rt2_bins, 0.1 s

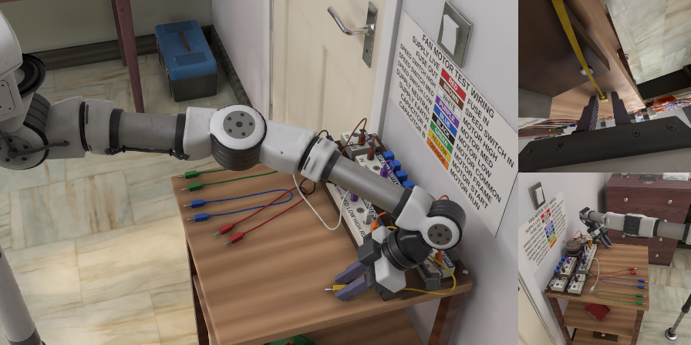R 623 -405 837, -52 40 -76, -61 -80 -1, 24. Base. Camera 80 -944 1802, 41 61 -68, 83 -56 -1

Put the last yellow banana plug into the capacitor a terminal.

0 128 128 128 128 128 128 198 128 128 128
